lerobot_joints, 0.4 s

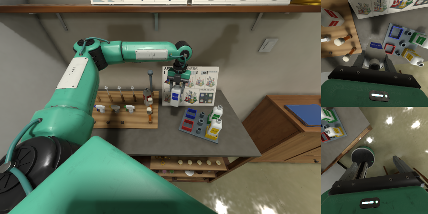R joints -9 129 26 112 131 -87 33, 452 -366 1293, 0 0 -100, 0 -100 0, 110. L joints 103 40 -98 97 -80 90 -114, 605 200 1112, -1 1 -100, 17 -99 -1, 53. Torso joints 696. Base. Head 29 46. Camera 126 39 1488, 61 34 -72, 49 -87 0
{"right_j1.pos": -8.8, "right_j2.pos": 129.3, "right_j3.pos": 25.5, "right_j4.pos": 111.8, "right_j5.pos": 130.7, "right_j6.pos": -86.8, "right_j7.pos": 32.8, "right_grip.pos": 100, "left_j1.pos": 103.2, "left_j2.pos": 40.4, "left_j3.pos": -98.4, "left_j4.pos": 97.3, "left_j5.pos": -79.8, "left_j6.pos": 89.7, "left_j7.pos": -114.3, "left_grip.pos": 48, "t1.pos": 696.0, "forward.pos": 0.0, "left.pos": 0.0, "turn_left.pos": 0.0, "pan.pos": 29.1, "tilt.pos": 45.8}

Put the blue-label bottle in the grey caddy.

{"right_j1.pos": -8.7, "right_j2.pos": 129.3, "right_j3.pos": 25.5, "right_j4.pos": 111.8, "right_j5.pos": 130.8, "right_j6.pos": -86.8, "right_j7.pos": 32.8, "right_grip.pos": 100, "left_j1.pos": 99.9, "left_j2.pos": 28.6, "left_j3.pos": -99.6, "left_j4.pos": 85.6, "left_j5.pos": -81.4, "left_j6.pos": 85.9, "left_j7.pos": -116.6, "left_grip.pos": 39, "t1.pos": 695.9, "forward.pos": 0.1, "left.pos": 0.0, "turn_left.pos": 0.0, "pan.pos": 29.0, "tilt.pos": 45.8}
